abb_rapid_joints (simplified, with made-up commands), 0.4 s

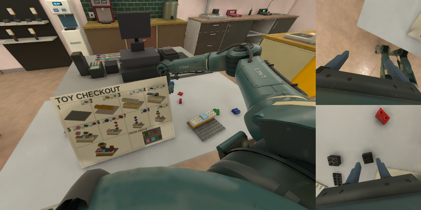R joints 95 46 -114 79 -83 70 -73, 531 -310 50, 0 0 -100, -97 -25 0, 45. L joints 104 99 -78 131 105 -111 34, 261 400 247, 0 0 -100, 0 -100 0, 110. Torso joints 352. Base. Head -29 45. Camera 101 -39 503, 62 -34 -70, -48 -88 0
T_ROB_R: MoveAbsJ [94.6,46.1,-114.3,79.1,-82.5,69.9,-73.3], v10, fine, tool0;
T_ROB_R: g_MoveTo 44.8;
T_ROB_L: MoveAbsJ [103.5,99.4,-77.6,130.6,105.5,-110.7,33.7], v10, fine, tool0;
T_ROB_L: g_MoveTo 110.0;
Set_torso [352.2];
Set_base [0.0,0.0,0.0];
Set_head [-28.6,44.7];

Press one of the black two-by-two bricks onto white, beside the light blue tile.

T_ROB_R: MoveAbsJ [91.0,45.1,-114.6,76.3,-83.3,66.8,-74.7], v80, fine, tool0;
Set_base [0.1,0.0,0.0];
Set_head [-28.5,44.7];
